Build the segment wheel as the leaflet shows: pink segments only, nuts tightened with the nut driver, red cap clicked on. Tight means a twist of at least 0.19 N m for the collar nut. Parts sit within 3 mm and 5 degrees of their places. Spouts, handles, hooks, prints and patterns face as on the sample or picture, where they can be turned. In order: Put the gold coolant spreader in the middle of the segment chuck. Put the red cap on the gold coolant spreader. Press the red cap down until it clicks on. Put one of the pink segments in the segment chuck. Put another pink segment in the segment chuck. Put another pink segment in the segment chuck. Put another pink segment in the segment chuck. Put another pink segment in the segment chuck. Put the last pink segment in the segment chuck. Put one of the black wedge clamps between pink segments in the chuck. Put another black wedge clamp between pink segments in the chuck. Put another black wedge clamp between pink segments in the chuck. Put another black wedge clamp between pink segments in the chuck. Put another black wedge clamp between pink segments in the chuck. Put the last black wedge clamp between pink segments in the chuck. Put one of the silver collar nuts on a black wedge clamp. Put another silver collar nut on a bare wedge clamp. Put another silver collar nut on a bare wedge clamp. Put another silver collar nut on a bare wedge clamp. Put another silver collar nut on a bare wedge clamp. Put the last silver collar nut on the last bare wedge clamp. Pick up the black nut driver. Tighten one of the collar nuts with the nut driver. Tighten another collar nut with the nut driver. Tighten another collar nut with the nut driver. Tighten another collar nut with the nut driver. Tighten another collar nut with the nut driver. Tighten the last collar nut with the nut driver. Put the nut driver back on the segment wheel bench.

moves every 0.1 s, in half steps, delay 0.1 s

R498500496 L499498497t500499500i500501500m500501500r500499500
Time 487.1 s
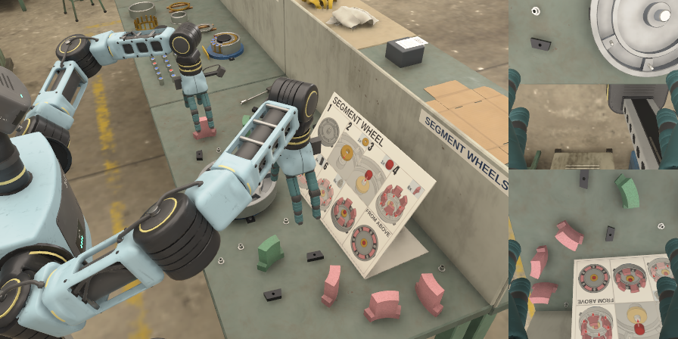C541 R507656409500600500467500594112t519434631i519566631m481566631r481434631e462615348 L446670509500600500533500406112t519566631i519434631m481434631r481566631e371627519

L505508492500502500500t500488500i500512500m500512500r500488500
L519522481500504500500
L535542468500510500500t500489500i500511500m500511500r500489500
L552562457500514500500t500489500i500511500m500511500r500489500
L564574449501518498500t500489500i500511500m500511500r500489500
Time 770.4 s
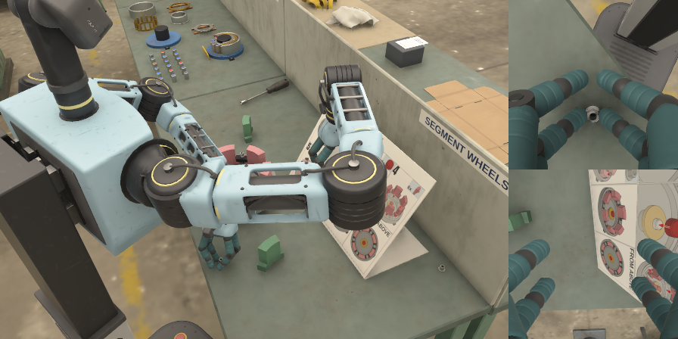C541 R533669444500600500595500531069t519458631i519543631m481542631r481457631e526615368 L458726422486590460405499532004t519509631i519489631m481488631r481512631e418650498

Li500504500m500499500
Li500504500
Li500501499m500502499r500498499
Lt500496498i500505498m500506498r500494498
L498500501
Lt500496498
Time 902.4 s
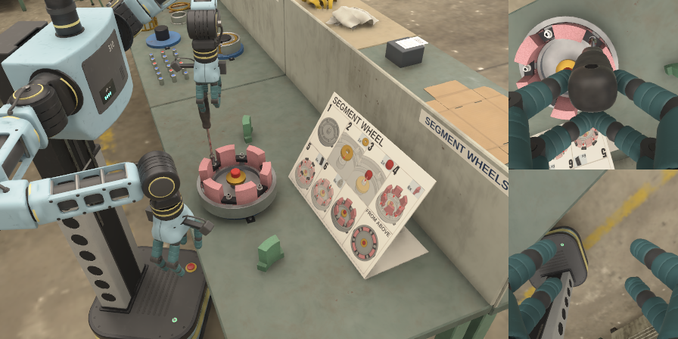C541 R447681393501600500461500408058t519463631i519537631m481536631r481464631e372621375 L456658503495600500494499600025t519520631i519479631m481495626r481505626e451590577

L484498526500338500500e470464526
L480498522500338500500e468462522
L474498518500338500500e466456512
L472498514498338500500e462452504
L470498508498338500500e462448494
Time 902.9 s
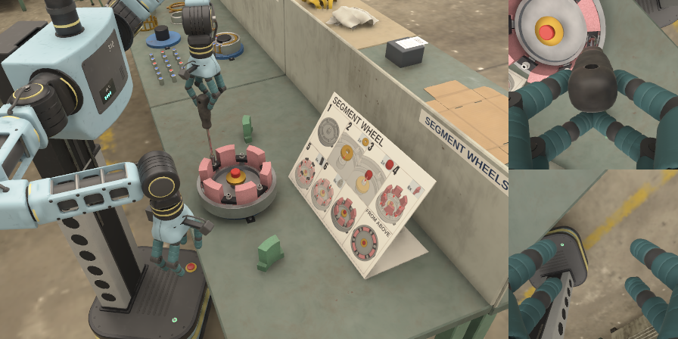C541 R447681393501600500461500408058t519463631i519537631m481536631r481464631e372621375 L453658507498600496409500541025t519520631i519479631m481495626r481505626e445583582

L470498502498340500500e460446482
L472498496500340500500e458442468
L474500490500340500500e454440454
L478500486500338500500e451440442
L482498484500346500500e451444438
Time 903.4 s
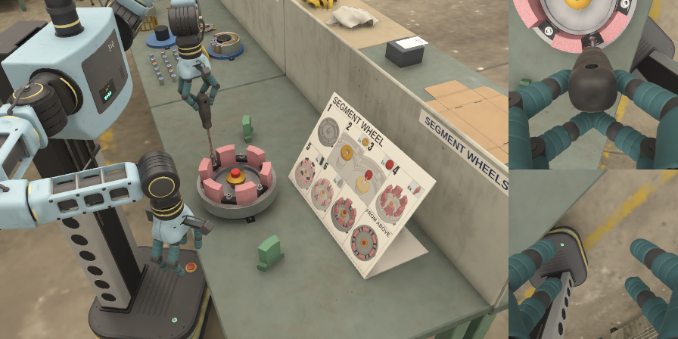C541 R447681393501600500461500408058t519463631i519537631m481536631r481464631e372621375 L448658506503600496420500439025t519520631i519479631m481495626r481505626e437572578

L488498488498386500500
L492498494498432500500
hold
hold
hold
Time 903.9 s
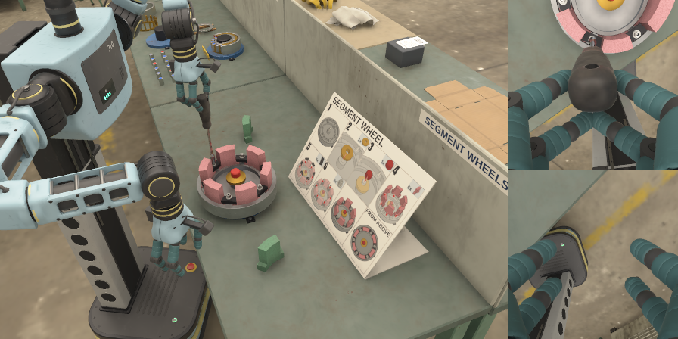C541 R447681393501600500461500408058t519463631i519537631m481536631r481464631e372621375 L447658504504600498470499405025t519520631i519479631m481495626r481505626e431565570

hold
L500502504500518498500
L502506508500540498500
L506506516500582500500
L512504520500618500500e543546550
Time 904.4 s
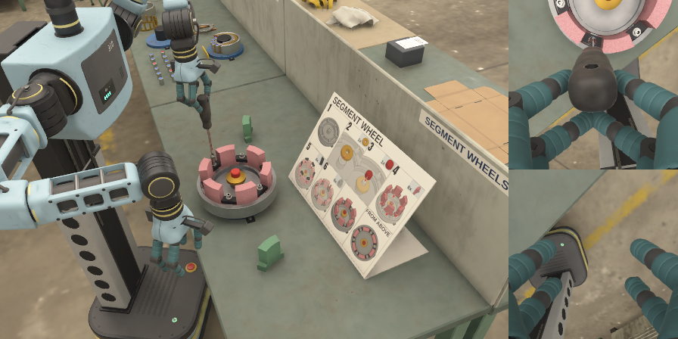C541 R447681393501600500461500408058t519463631i519537631m481536631r481464631e372621375 L447659504505600497459499409025t519520631i519479631m481495626r481505626e431565571

L518502522500646500500e549558554
L522502520500660500500e546562548
L524502514500666500500e548566540
L526502508500666500500e546564528
L526502500500668500500e544560514
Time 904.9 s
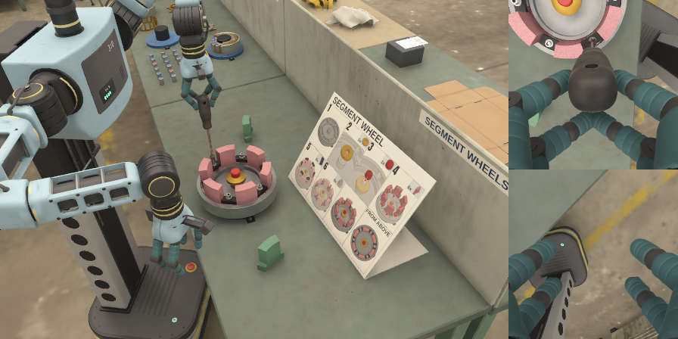C541 R447681393501600500461500408058t519463631i519537631m481536631r481464631e372621375 L451659507500600495401499483025t519520631i519479631m481495626r481505626e440575580

L526502496500668500500e542556500
L524502490500668500500e538550490
L520500484500666500500e536546480
L514500480500666500500e534542474
L508500476500666500500e532538468
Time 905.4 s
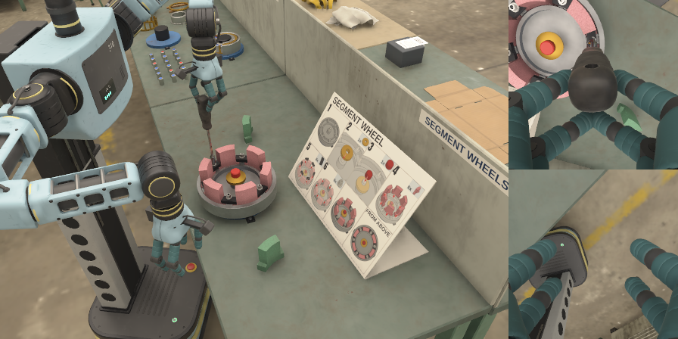C541 R447681393501600500461500408058t519463631i519537631m481536631r481464631e372621375 L456659505495600498442499581025t519520631i519479631m481495626r481505626e448586581

L502500474498668500500e528534466
L496500474498668500500e524530466
L490500476498666500500e522528466
L484500478500666500500e520526468
L478500482500666500500e516524472
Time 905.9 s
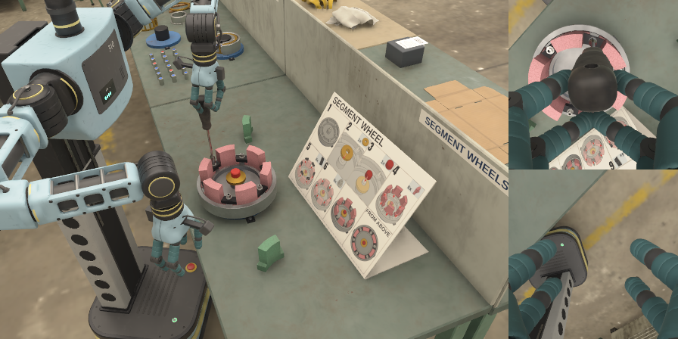C541 R447681393501600500461500408058t519463631i519537631m481536631r481464631e372621375 L456659500495600503548499588025t519520631i519479631m481495626r481505626e453592575

L474500486500666500500e514522478
L472500492500668500500e512524486
L470500498500666500500e510522494
L470500504500666500500e508522504
L472500510500666500500e506522512
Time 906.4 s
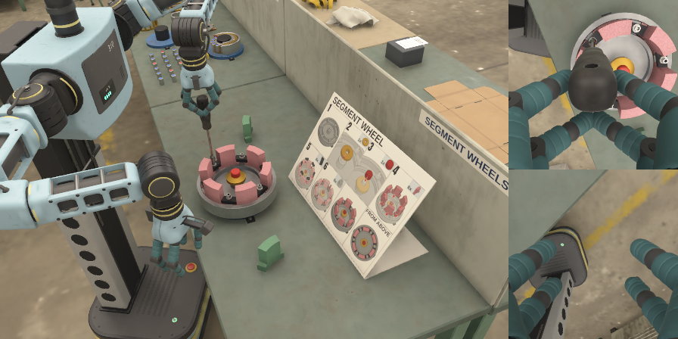C541 R447681393501600500461500408058t519463631i519537631m481536631r481464631e372621375 L451659497501600505600499495025t519520631i519479631m481495626r481505626e455597571

L474498516500668500500e504522520
L478500522500668500500e502524528
L482500526500666500500e500524534
L486500528500658500500e498524536
L492498522500616500500
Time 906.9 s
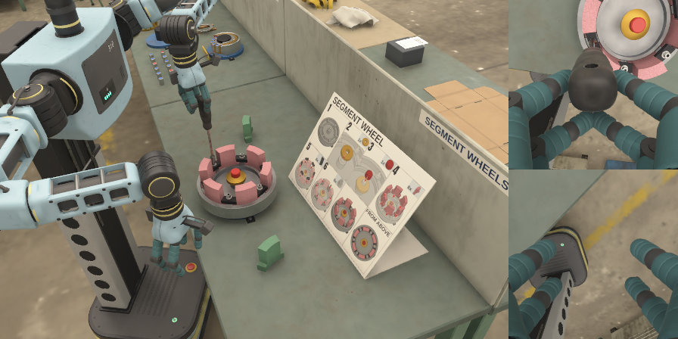C541 R447681393501600500461500408058t519463631i519537631m481536631r481464631e372621375 L447659500505600501539499408025t519520631i519479631m481495626r481505626e456601575

L496500514500568500500
hold
hold
hold
hold
